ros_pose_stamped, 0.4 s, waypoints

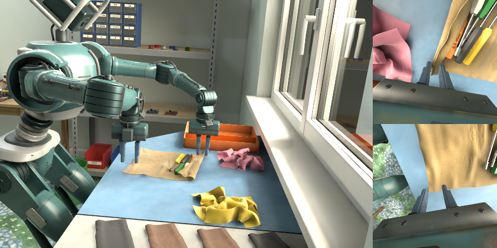R 296 -116 787, 1 1 -100, 100 0 1, 35. L 533 72 763, 0 0 -100, -100 5 0, 20. Base. Camera 541 -1229 1242, -6 96 -28, 100 7 6
right_pose: {position: {x: 0.2960, y: -0.1163, z: 0.7872}, orientation: {x: -0.708, y: -0.706, z: -0.006, w: 0.002}}
right_gripper: {position: 0.0352}
left_pose: {position: {x: 0.5327, y: 0.0717, z: 0.7631}, orientation: {x: 0.689, y: -0.725, z: 0.002, w: 0.000}}
left_gripper: {position: 0.0201}
base: {forward: 0.0000, left: 0.0000, turn_left: 0.000}

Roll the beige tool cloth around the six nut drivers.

right_pose: {position: {x: 0.2959, y: -0.1165, z: 0.7872}, orientation: {x: -0.708, y: -0.706, z: -0.006, w: 0.001}}
left_pose: {position: {x: 0.5281, y: 0.0717, z: 0.7631}, orientation: {x: 0.694, y: -0.720, z: 0.003, w: 0.000}}
left_gripper: {position: 0.0087}
base: {forward: 0.0007, left: -0.0002, turn_left: 0.000}
